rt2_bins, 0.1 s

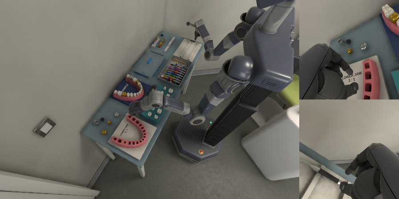R 404 -594 66, 0 0 -100, -2 -100 0, 7, tips 15 31 124, 15 63 126, 6 44 75, -10 40 66, -21 39 60. L 475 415 174, 0 0 -100, -97 -26 0, 8, tips 15 -31 124, 15 -63 125, 6 -44 75, -10 -40 66, -21 -39 60. Base. Camera 201 781 1025, 25 -48 -84, -89 -46 0

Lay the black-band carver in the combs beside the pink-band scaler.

0 127 128 121 128 127 128 236 128 128 128 128 128 128 128 128 128 128 128 128 128 128 128 128 128 128 128 128 128 233 128 128 128 128 128 128 128 128 128 128 128 128 128 128 128 128 128 128
